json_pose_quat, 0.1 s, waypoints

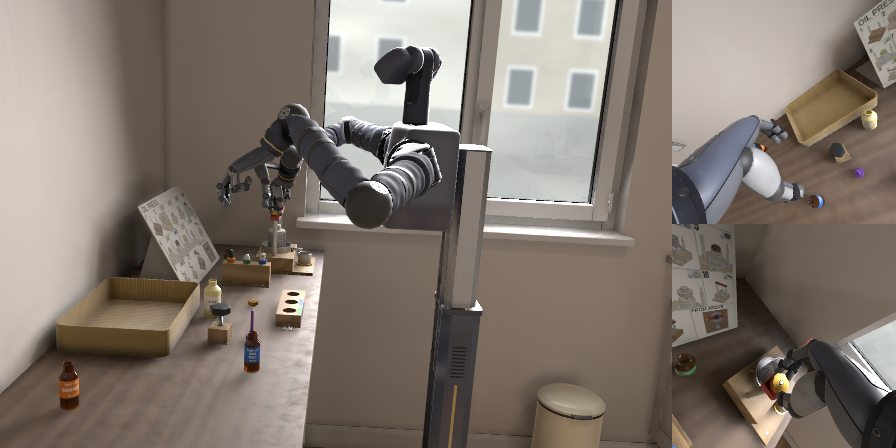R 441 -379 215, 0 0 -100, 35 -94 0, 18, tips 7 30 123, 25 63 126, 6 62 124, -10 43 56, -22 42 51. L 468 290 375, 0 0 -100, -100 0 0, 73, tips 15 -3 125, 24 -91 126, 7 -91 125, -10 -40 66, -22 -39 60. Base. Camera 298 1838 682, -3 -98 -22, -100 1 6
{"right": {"position": [0.441, -0.379, 0.215], "rotation": [0.001, 0.984, 0.178, 0.000], "gripper": 0.018, "thumb": [0.007, 0.030, 0.123], "index": [0.025, 0.063, 0.126], "middle": [0.006, 0.062, 0.124], "ring": [-0.010, 0.043, 0.056], "little": [-0.022, 0.042, 0.051]}, "left": {"position": [0.468, 0.290, 0.375], "rotation": [0.002, 0.708, -0.706, -0.001], "gripper": 0.073, "thumb": [0.015, -0.003, 0.125], "index": [0.024, -0.091, 0.126], "middle": [0.007, -0.091, 0.125], "ring": [-0.010, -0.040, 0.066], "little": [-0.022, -0.039, 0.060]}, "base": [0.000, 0.000, 0.000]}

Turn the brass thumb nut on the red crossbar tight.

{"right": {"position": [0.442, -0.378, 0.215], "rotation": [0.001, 0.986, 0.166, 0.000], "gripper": 0.004, "thumb": [0.021, 0.037, 0.121], "index": [0.024, 0.057, 0.124], "middle": [0.006, 0.060, 0.122], "ring": [-0.010, 0.044, 0.055], "little": [-0.021, 0.041, 0.051]}, "left": {"position": [0.469, 0.291, 0.375], "rotation": [-0.001, 0.706, -0.708, 0.001], "thumb": [0.015, -0.002, 0.125], "little": [-0.021, -0.039, 0.059]}, "base": [0.000, 0.000, 0.001]}
